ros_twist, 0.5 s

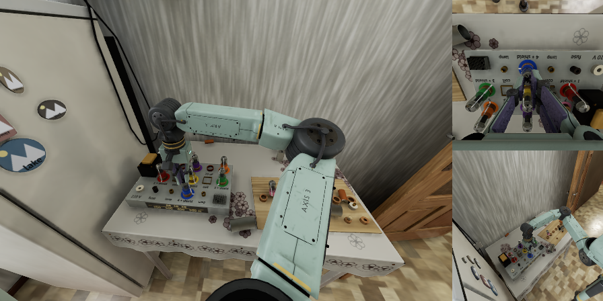R 532 302 152, 0 0 -100, -25 97 0, 12. Base. Head 20 38. Camera 236 29 565, 74 27 -61, 34 -94 0

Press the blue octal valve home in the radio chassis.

twist: {linear: {x: 0.001, y: 0.000, z: -0.015}, angular: {x: 0.00, y: 0.00, z: 0.00}}
gripper: {position: 0.012}
cmd_vel: {linear: {x: 0.000, y: 0.000}, angular: {z: 0.000}}
head: {pan: 0.00, tilt: 0.00}
